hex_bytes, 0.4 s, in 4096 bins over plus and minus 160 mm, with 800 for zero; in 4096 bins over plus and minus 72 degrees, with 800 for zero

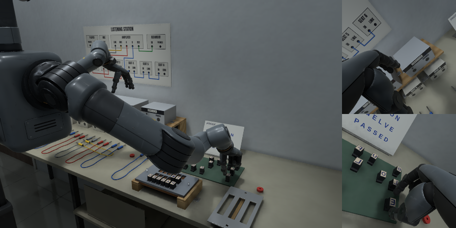R 231 546 904, 0 100 0, 72 0 70, 14, tips 17 25 124, 25 68 125, 6 44 75, -13 40 67. L -248 262 1218, 0 100 0, -61 0 -79, 96, tips 17 13 122, 29 -106 123, 6 -107 125, -18 -107 121. Base. Camera 607, 0 31 95, 100 1 0

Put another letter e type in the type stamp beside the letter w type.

7EC82683F800800800DA3800800800800800800800800800800800800800800800800800800000800800800800800800800800800800800800800800800
